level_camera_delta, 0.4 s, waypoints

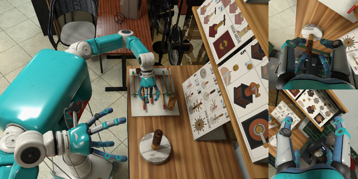R -37 564 282, 92 24 31, 30 8 -95, 126, tips 0 -73 123, 72 0 123, 0 72 123, -72 0 123. L 105 982 697, 11 85 -52, 33 46 83, 53, tips 0 33 123, 34 0 123, 0 -33 123, -33 0 123. Base. Camera 2054, 2 79 61, 100 -2 0

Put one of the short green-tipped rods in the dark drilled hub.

R500500500500500500500 L471542641507512479501t500500500i500500500m500500500r501500500 B500500500
